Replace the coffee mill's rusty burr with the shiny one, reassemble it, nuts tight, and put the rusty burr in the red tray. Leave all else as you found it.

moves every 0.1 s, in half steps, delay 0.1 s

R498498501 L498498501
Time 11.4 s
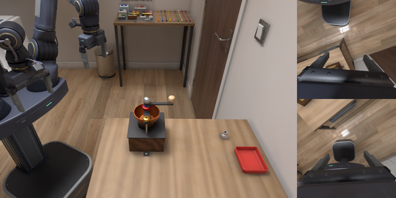C537 R401612395500600500453500412110e330531370 L442606456500600500547500588110e390528512

R498494501 L498494501
R498480501e500482500 L498480501e500482500
R498462501e500464500 L497462499e500464500
R498448501e500452500 L497448499e500454500
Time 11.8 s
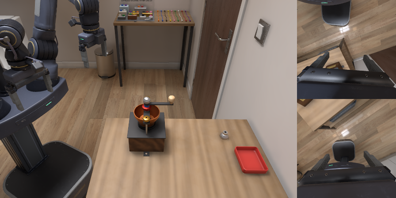C537 R401609395500600500453500412110e330530370 L442603456500600500547500588110e390527512

R498448501e498456501 L498448501e500456500
R498452501e498458501 L498452501e500458500
R497456499e500458500 L498456501e500458500
R497468499e503460498 L498468501e502458499
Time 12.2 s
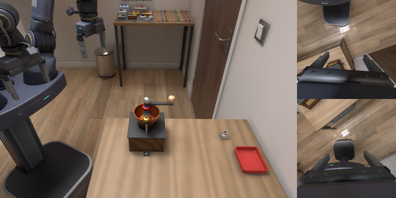C537 R401599395500600500453500412110e330521371 L442592456500600500547500588110e389518512

R497482499e505470497 L498482501e503468498
hold
hold
hold
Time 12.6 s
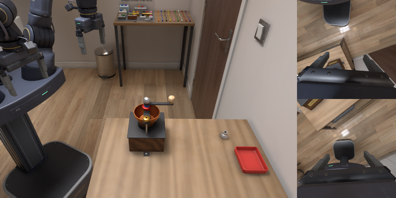C537 R401596394500600500453500412110e330514370 L442589456500600500547500588110e390511512

hold
hold
B499503496
B497510487
B494520476
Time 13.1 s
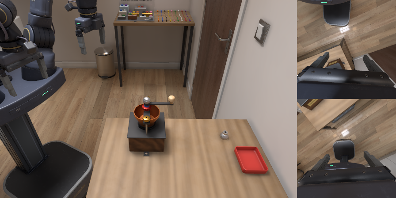C537 R401596394500600500453500412110e330515371 L442589456500600500547500588110e390512512

B491529465
R499498507 B488537454
B486545444
B485551438
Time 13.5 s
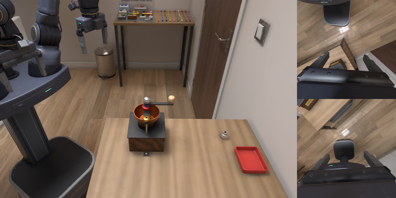C537 R396596400500600500443500418110e324515382 L444589457500600500557500582110e397512517

B485557431
B484562424
B483564421
B482567418
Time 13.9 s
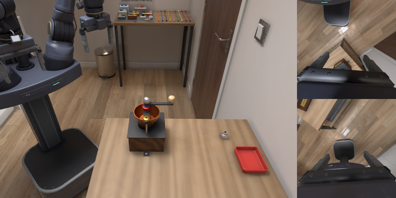C537 R390596412500600500428500431110e316515408 L448589458500600500572500569110e414512526

B482568417
B482567417
B483565420
B483563423
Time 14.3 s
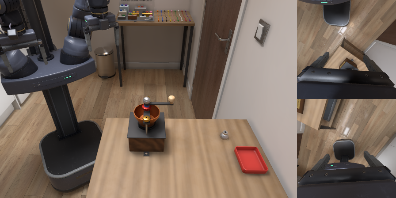C537 R385595428500600500413500450110e312515441 L453589458500600500587500550110e436512532

B484558429
B485553435
B487545445
B489538453
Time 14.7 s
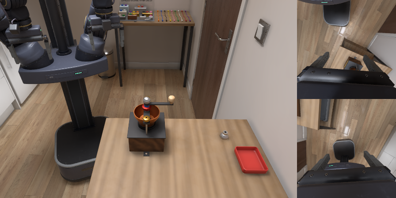C537 R385595441500600500405500468110e316515469 L457589457500600500595500532110e456512533

B491530463
B493521473
B496512484
B498505493
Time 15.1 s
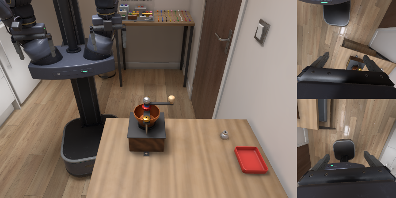C537 R385595447500600500403500478110e320515485 L459589456500600500597500523110e466512532

B498507492
B495514483
B493524471
B490532460
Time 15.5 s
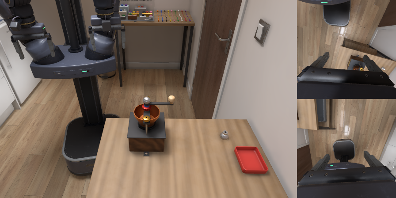C537 R385596449500600500402500482110e322515489 L458589455500600500598500518110e469512531

B488540450
B486547441
B485553434
B484559427
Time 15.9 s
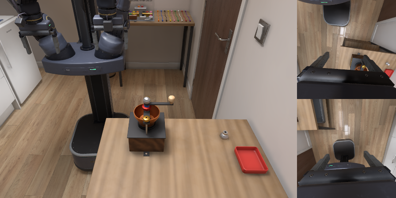C537 R387595458500600500400500494110e330515506 L461589455500600500600500506110e482512528

B484563422
B483566418
B483565418
B482567417
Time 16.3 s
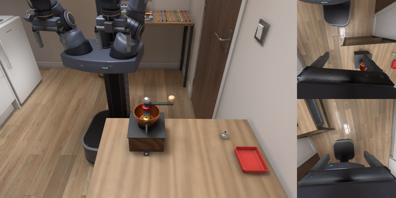C537 R394595472500600500402500519110e347515530 L464589451500600500598500481110e500512518

B482567416
B483562422
B484559427
B485556430
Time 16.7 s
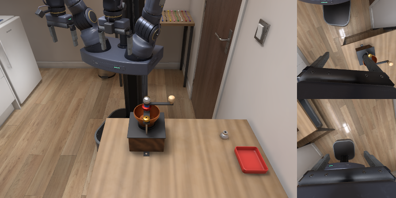C537 R403595484500600500409500542110e371515552 L467589447500600500591500459110e517512504

B486550438
B488543446
B490536455
B492526466
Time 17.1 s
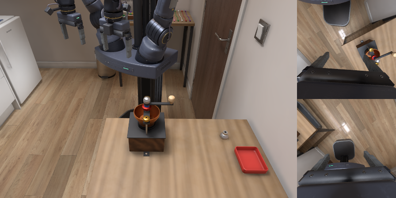C537 R411595492500600500418500557110e393515564 L468589444500600500582500443110e528512490

B494517478
B497508489
hold
L499498503
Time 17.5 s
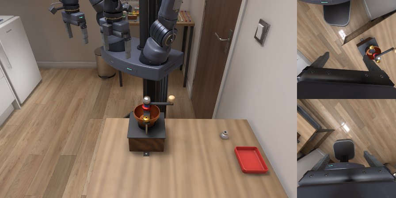C537 R414595494500600500421500561110e402515568 L468589443500600500579500439110e531512484

hold
hold
L511494491500514500500
L520492478500534500500
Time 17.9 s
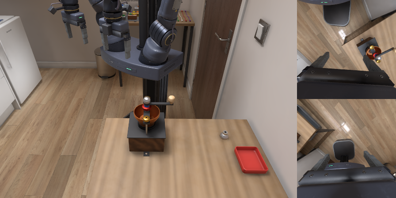C537 R413595494500600500421500561110e402515568 L467589443500600500579500438110e531512485

L530494463500562500500
L537498452500584500500
L542502447500600500500
L543504446500606500500
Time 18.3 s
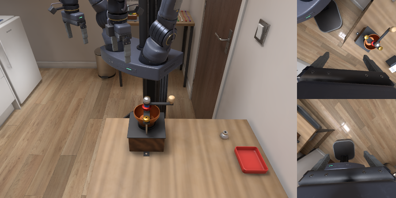C537 R413595494500600500421500561110e402515568 L474588434500600500541500409110e532512484

L543506449498606501500
L543508449498606501500
L541510450498606501500
L542510447500608500500
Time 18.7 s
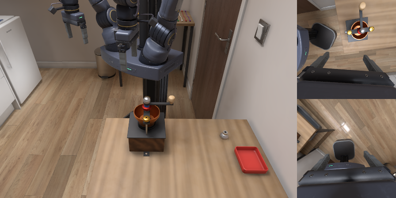C537 R414595494500600500421500561110e402515568 L483590423500600500467500406110e532513482

L540512448499606498500
L541516450497608499500
L541518450498608501500
L541520450500608500500
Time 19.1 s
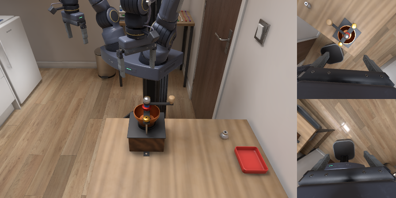C537 R413596494500600500421500561110e402515568 L491593412500600500411500455110e532515477

L537526455500606500500
L530530463500598500500
L520522478498570501500
L508516493498540501500e516512484
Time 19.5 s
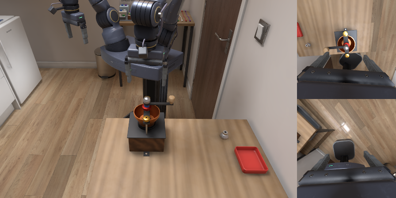C537 R414596494500600500421500561110e402515568 L497598404500600501402500518110e532518470

L503510501500524500500e535520481
L503506501500516500500e533520482
hold
L499498503
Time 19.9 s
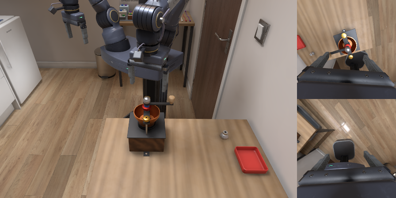C537 R414596494500600500421500561110e402515568 L499601402500600501408500540110e537521467

hold
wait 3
L500496504
hold
hold
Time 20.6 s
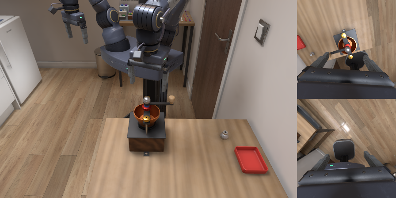C537 R414595494500600500421500561110e402515568 L499601402500600500408500540110e537521467

hold
L497518506500500500460
L495542507499500498460
L495566507499500498460
L497572504500500500460
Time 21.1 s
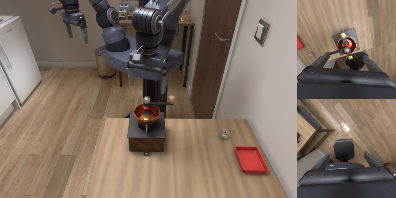C537 R414595494500600500421500561110e402515568 L498603403500600500408500540110e537522466

L500558504500500500460
L502538503498500501464
L500516504
hold
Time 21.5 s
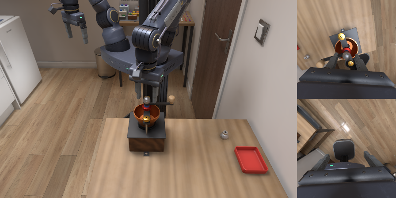C537 R414596494500600500421500561110e402515568 L498617403501600500408500540053e537524462

hold
L501498502500500500478
hold
hold
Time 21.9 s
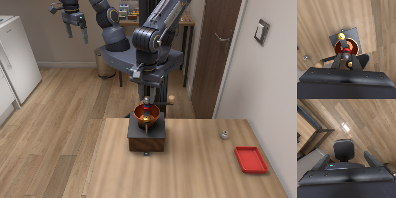C537 R414595494500600500421500561110e402515568 L498618403500600500408500540026e537524462

hold
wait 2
L501498502500452500500
L501498502500404500500
L500498500500380500500
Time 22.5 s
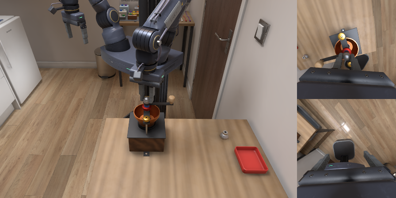C537 R414595494500600500421500561110e402515568 L498618403500600500404500530025e536524462

L501498502500382500500
L501498502500380500500
L501498502500380500500
L501498502500378500500
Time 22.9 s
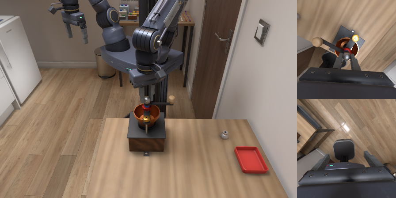C537 R413596494500600500421500561110e402515568 L497618403500600500410500457025e533523463

L503498501500380500500
L504498503500380500500
L504498503500378500500
L504498503502378499500
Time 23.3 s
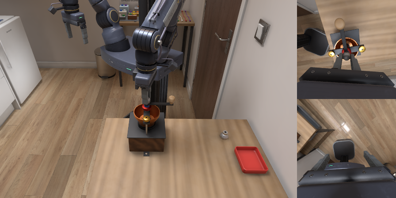C537 R413596494500600500421500561110e402515568 L497618403499600500484500401025e530521464

L502498503502378499500
L502498503502378499500
L503498505502378499500
L503498505502382499500
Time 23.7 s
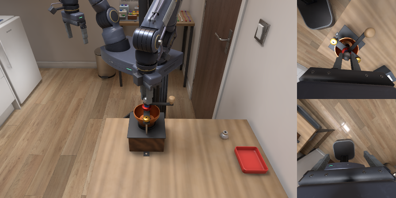C537 R414595494500600500421500561110e402515568 L497618403499600500566500424025e527520465

L503498505502380499500
L501498506500382500500
L501498506500380500500
L501498506502380499500
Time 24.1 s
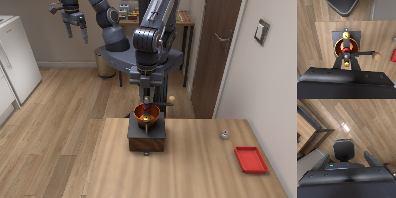C537 R414596494500600500421500561110e402515568 L498618403500600499600500499025e523519466

L501498506503380501500
L500498504501382502500
L498498505500380500500
L498498505500382500500
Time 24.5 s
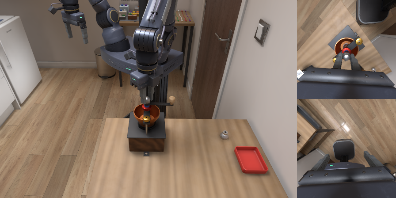C537 R414595494500600500421500561110e402515568 L498618403500600500565500576025e519518467

L498498505500378500500
L498498505500380500500e480498502
L499498503500378500500
L499498503500380500500
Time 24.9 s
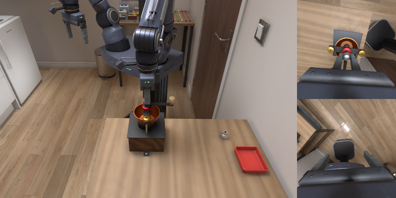C537 R414595494500600500421500561110e402515568 L498618403500600500486500599025e515518468

L499498503500382500500
L499498503500378500500
L499498503500388500511e445504508
L499498503500428500500
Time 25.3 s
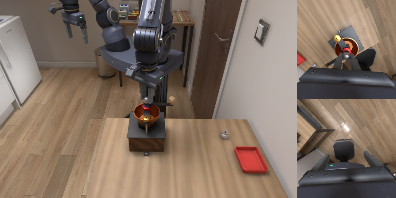C537 R414596494500600500421500561110e402515568 L498618403500600500422500563025e509518469

hold
L501498502500496500500
hold
hold
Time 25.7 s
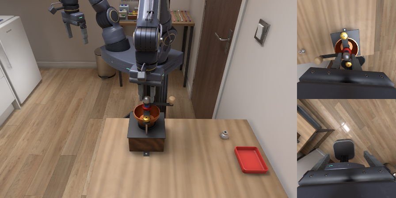C537 R413596494500600500421500561110e402515568 L498618403500600500403500525030e503518470

L499500503500508500500e488502500
L501498502500548500500e491502500
L501498502500592500500
L501498502500616500500
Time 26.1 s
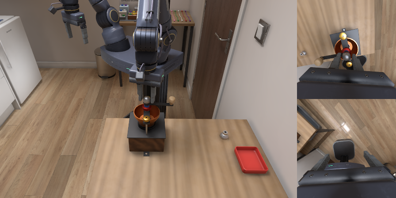C537 R414595494500600500421500561110e402515568 L498618403500600500404500530036e502518470

L501498502500622500500
L501498502500622500500
L501498502500620500500
L501498502500620500500
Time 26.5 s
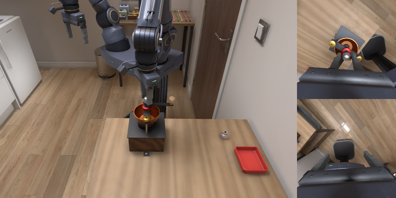C537 R414595494500600500421500561110e402515568 L498618403501600500466500594036e509518469

L501498502501622502500
L501498502501622502500
L501498502500622500500
L499500503500620500500
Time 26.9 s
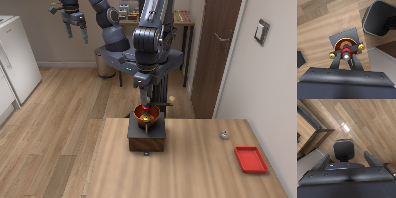C537 R414595494500600500421500561110e402515568 L498617403500600500550500586036e515518468

L499500503500620500500
L499498503500620500500
L502498503500618500500
L502498503500620500500
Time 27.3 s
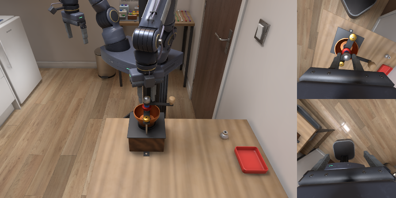C537 R414596494500600500421500561110e402515568 L498618403500600500598500518036e520519467

L501498502501622502500
L499498503500622500500
L499498503500620500500
L499498503500622500500
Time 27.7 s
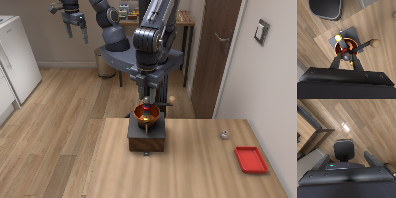C537 R414595494500600500421500561110e402515568 L498618403500600500584500446036e524519466

L501498502500622500500
L501498502500622500500
L501498502500620500500
L501498502500622500500
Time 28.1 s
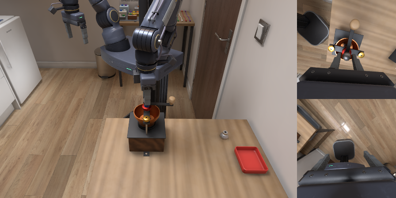C537 R414595494500600500421500561110e402515568 L498618403500600500502500400036e527520465

L501498502500620500500
L499498503500620500500
L499500503500622500500
L500500504501622502500
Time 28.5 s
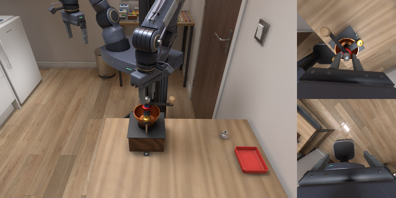C537 R414595494500600500421500561110e402515568 L498617403501600500425501433036e530522464

L502498503501616502500
L501498502498594501500
L501498502498572501500
L499498503500556500500
